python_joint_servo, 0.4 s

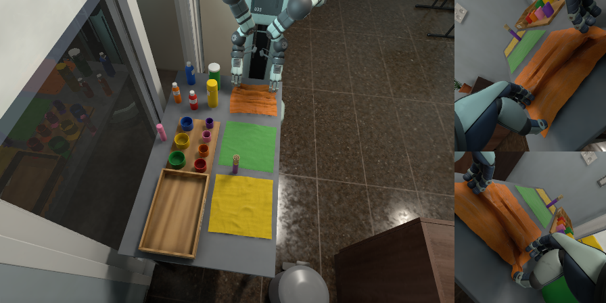R joints 117 -12 37 139 58 47 48, 361 -84 26, 4 0 -100, 99 10 4, 42, tips 12 12 104, 18 67 106, 3 65 105, -11 66 102. L joints 111 -14 40 137 69 42 63, 352 88 12, 1 0 -100, -100 -6 -1, 42, tips 12 -12 105, 18 -67 105, 4 -66 105, -10 -67 102. Torso joints 725. Base. Camera 1318 19 971, -49 -8 -87, -18 98 1
right.servo_j([2.039, -0.203, 0.645, 2.418, 1.021, 0.828, 0.830])
right.gripper.move(0.042)
right.move_thumb(0.012, 0.012, 0.104)
right.move_index(0.018, 0.067, 0.106)
right.move_middle(0.003, 0.065, 0.105)
right.move_ring(-0.011, 0.066, 0.102)
left.servo_j([1.943, -0.239, 0.695, 2.387, 1.207, 0.736, 1.093])
left.gripper.move(0.042)
left.move_thumb(0.012, -0.012, 0.105)
left.move_index(0.018, -0.067, 0.105)
left.move_middle(0.004, -0.066, 0.105)
left.move_ring(-0.010, -0.067, 0.102)
torso.move(0.725)
base.move(0.000, 0.000, 0.000)

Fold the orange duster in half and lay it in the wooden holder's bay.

right.servo_j([2.013, -0.209, 0.676, 2.440, 1.120, 0.842, 0.915])
right.gripper.move(0.040)
right.move_thumb(0.013, 0.013, 0.105)
right.move_index(0.017, 0.066, 0.105)
right.move_ring(-0.011, 0.066, 0.103)
left.servo_j([1.942, -0.248, 0.696, 2.382, 1.216, 0.728, 1.119])
left.move_ring(-0.011, -0.067, 0.103)
